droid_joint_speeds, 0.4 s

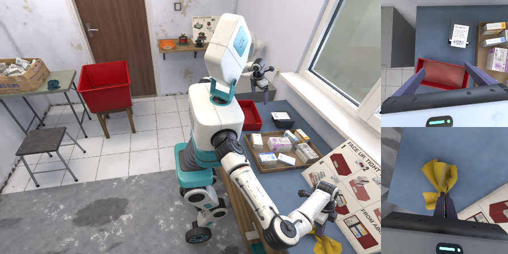R joints 55 76 -66 106 -120 83 -89, 443 -490 31, 17 -30 -94, 87 50 0, 3. L joints 65 59 -40 118 -107 112 56, 462 321 208, 31 6 -95, 19 -98 0, 128. Torso joints 335. Base. Camera -185 -707 955, 12 72 -68, 99 -15 1

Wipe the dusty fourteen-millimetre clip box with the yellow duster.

[0.01, 0.00, 0.01, 0.02, 0.01, 0.02, -0.01, 0.99, 0.00, 0.00, 0.00, 0.00, 0.00, 0.00, 0.00, 0.00, 0.000, 0.000, 0.000, 0.000]
